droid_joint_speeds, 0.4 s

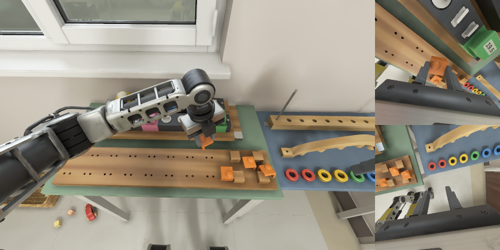R joints 88 109 -92 138 -98 78 -151, 268 -391 206, 17 0 -99, 0 -100 1, 40. L joints 56 10 -70 93 57 -94 101, 400 -46 113, 3 -16 -99, 46 -88 15, 38. Torso joints 454. Base. Head 2 52. Camera 116 2 540, 62 2 -78, 3 -100 0

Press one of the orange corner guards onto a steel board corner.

[0.00, 0.00, 0.00, 0.00, 0.00, 0.00, 0.00, 0.64, -0.10, 0.60, 0.23, 0.35, 0.10, -0.09, 0.31, 0.74, 0.001, 0.000, 0.000, 0.000, 0.00, 0.00]
